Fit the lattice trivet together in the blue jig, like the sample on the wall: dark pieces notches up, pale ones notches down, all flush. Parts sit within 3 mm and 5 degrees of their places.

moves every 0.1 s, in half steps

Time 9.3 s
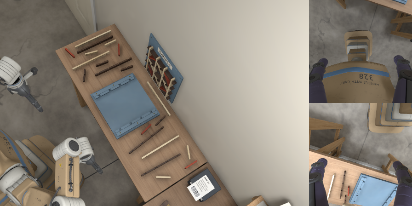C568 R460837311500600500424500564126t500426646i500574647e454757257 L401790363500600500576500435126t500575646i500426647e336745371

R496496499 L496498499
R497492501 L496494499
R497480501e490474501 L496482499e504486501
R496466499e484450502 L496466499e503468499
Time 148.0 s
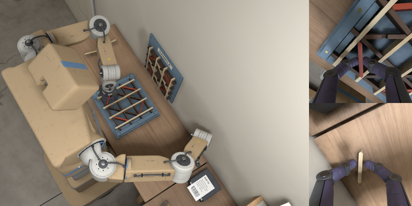C568 R583889331500600500401500488015t500484646i500515646e550789297 L475884403498600500598502478002t500510645i500492646e464788447

R496500499 L498510499
L498510499
L497508501
hold
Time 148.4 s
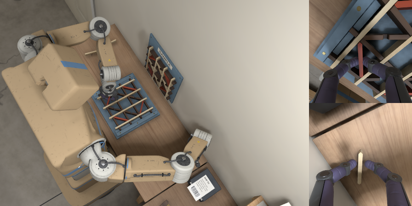C568 R582889331500600500401500488015t500484646i500515646e550789297 L475886403498600500598502478002t500510645i500492646e464789447

R497496501
hold
hold
R496498499t500504500i500496500 Lt500489495i500516492
Lt500499500i500502500
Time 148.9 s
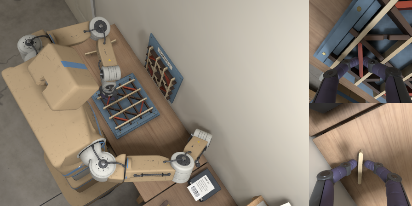C568 R582889331500600500401500488011t500486646i500514646e550789297 L475886403498600500598502478002t500510645i500491646e464789447

Rt500504500i500496500 Lt500502500i500498500
R496492499t500504500i500496500 Lt500504500i500497500
R494478501t500504500i500496500 Li500497499
R489462505t500501500i500499500 L497494501
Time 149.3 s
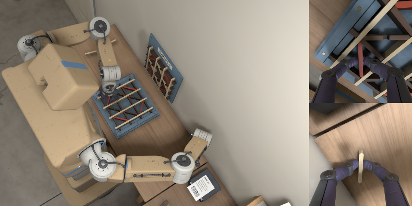C568 R582887331500600500401500488005t500490646i500511647e551789297 L475886403498600500598502478010t500514645i500488646e464789447

R471454519500504500500t500507496i500488494 L496482502i500497500
R446454534499506502500t500515492i500477487 L497468512500502500500t500501500
R422462549498510503500t500520489i500470483 L496464538501508498500i500497501
R407472561498512503500i500472484e500488529 L497466570502516497500t500501501
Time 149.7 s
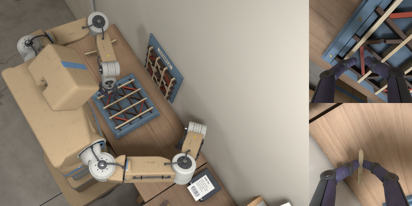C568 R571879338500600499400500493002t500491645i500509645e551784295 L475881408499600501597501475013t500515645i500485646e462785450

R400482563498512503500e499496538 L494474595503524495500
R399484565499512502500e498498547 L495482612503528495500t500501500
R397488564499512502500e496498557 L496490618503530495500
R399490565498512503500e492492574 L496492618503528495500
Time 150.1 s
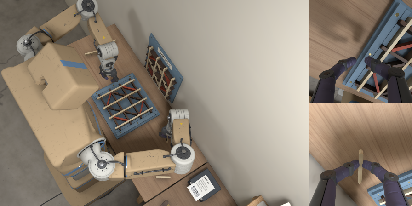C568 R550877352499600498400499502002t500491645i500509645e550783304 L475878431503600503590499456015t500516646i500484647e450779465

R401494562498512503500e486496575 L496496615503528495500
R400494563498514503500e479492582 L496496615506528494500
R399496562498514503500e472494585 L496500615506528494500
R400496563499512502500 L496500615506528494500
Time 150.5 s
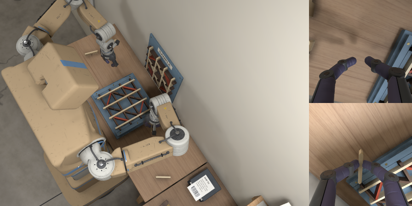C568 R530876365497600497401498511002t500491645i500509645e546781321 L475878455507600504579497439015t500516646i500484647e435776476

R401498562499512502500e461504587 L497502613506528494500
R405498559499512502500e455498583 L498500611508528496500e447512525
R413500555499512502500e453502574 L497504616508530496500e470514513
R428504543499510502500e457510560 L496508610508528496500e463524516
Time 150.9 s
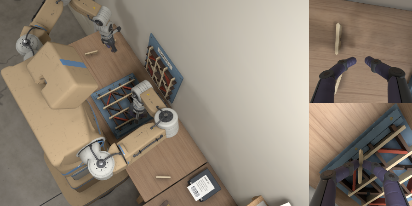C568 R511876378497600495402497519002t500491645i500509645e537782338 L475879480511599507565498424015t500516646i500484647e424778481

R450506529501506503500 L499510595508526496500
R467510517501504503500 L496516579507522497500
R486504507 L498518549507516497500
L501520524505510496500
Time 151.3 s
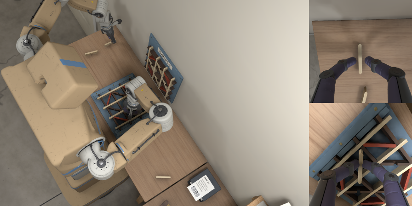C568 R505878382495600495403496522002t500491645i500509645e532784344 L474883495514599509554500416015t500516646i500484647e420781482

L498514506
L498504499
hold
hold
hold
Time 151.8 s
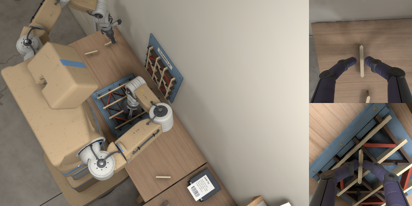C568 R505878382495600495402496522002t500491645i500509645e532784344 L474885495515598509553500415015t500516646i500484647e420783482

hold
R501498496
R503500492 L500494493
hold
hold
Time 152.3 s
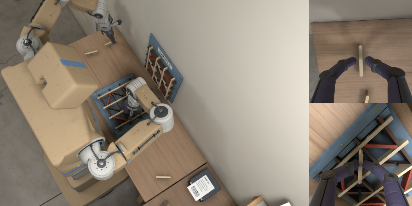C568 R506879381495600495402496522002t500491645i500509645e533784343 L475884495515598509553500415015t500516646i500484647e420783482

hold
L499498497
R499502497501500498500 L499502497
R499506497504500498500 L502506497
R497508498504500498500 L502508497
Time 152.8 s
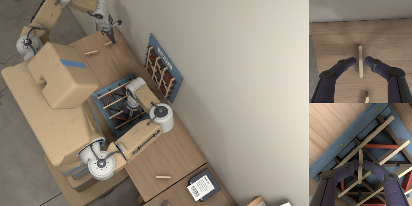C568 R506879381496600496402497522002t500491645i500509645e533785343 L475885495515598509553500415015t500516646i500484647e420783482

R498506499504502498500 L501508496
R498504499506502499500 L499506497
R499504497509500497500 L500504500
R499504494515500496500 L501502498500502500500
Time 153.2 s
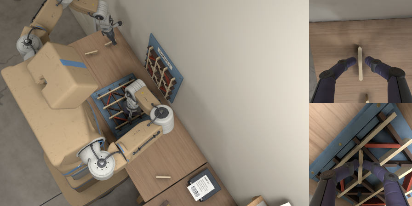C568 R506881382497600500403497522002t500491645i500509645e534786342 L475888495515598509553500415015t500516646i500484647e421785482

R500506493514500497500 L499502497
R500506493 L499502497
R499506494 L499502497
R498508496 L499502497
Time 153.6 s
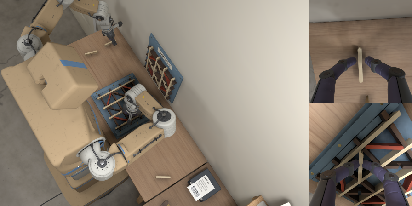C568 R506883381499600506402497522002t500491645i500509645e536787340 L475889495515598509553500415015t500516646i500484647e422785482

R498510496
R499508497 L499500497
hold
hold
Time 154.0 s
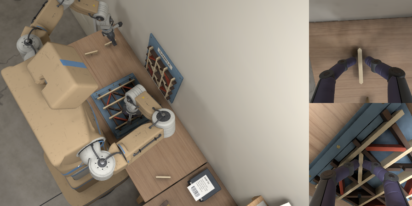C568 R506885381499600506402497522002t500491645i500509645e535789340 L475890495515599509553500415015t500516646i500484647e422786481

hold
Rt500512494i500483492 Lt500496500i500505500
Rt500502499i500497499
Rt500498500i500502500 Lt500496501i500506500
Rt500496500i500503500 L499494497t500496501i500506500
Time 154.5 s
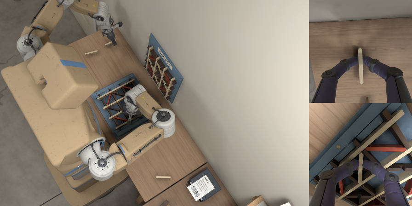C568 R506885381499600506402497522005t500489645i500511646e535789340 L475890495515598509553500415007t500513646i500489647e422786481

Ri500503500 L499484497t500495500i500506500
R499496497 L500472493t500496498i500506497
R500484493t500498500 L501464484502498501500t500488494i500518490
R503470488500502500500 L503460471502494501500t500481490i500528483
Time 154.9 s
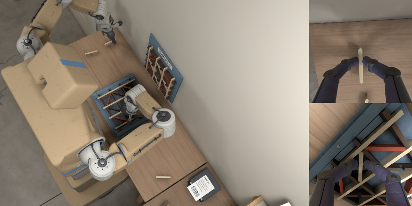C568 R506884381499600506402497522011t500486645i500514646e536788339 L476885494515598509553500415003t500511646i500491647e421783482

R513464470501512498500i500501500 L507462450501486503500t500479488i500530481
R523466451499522497500t500499500 L512466428501480503500i500530482
R530476433498530499500t500499501i500502501 L513476415501476503500t500480489
R535484422497536498500t500499501 L517480410502474501500
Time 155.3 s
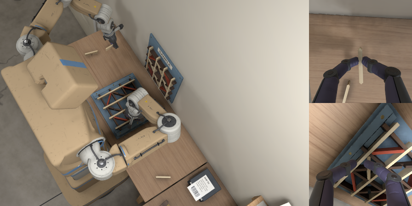C568 R510877372501600506406498535013t500485645i500515646e541784332 L478879481512599512563501423001t500509645i500491646e424780481

R535492418498538496500e529492442 L515486409502474501500
R535494418498538496500t500499500i500501500e529488438 L515490409502474501500
R537496419499538497500 L513492408499474502500
R537498419499538497500 L512494410501474503500
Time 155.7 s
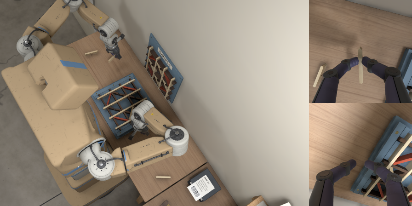C568 R518877356504600505419501559016t500483646i500516647e547783319 L481877463510598515576502436001t500509645i500491646e435781476

R536496421499538497500 L517492410502474501500e570502456
R535500418499538497500 L516496407503476499500e577492446
R534502420501536496500 L514496411503476499500e575488437
R534502420501536496500 L514498411502474501500
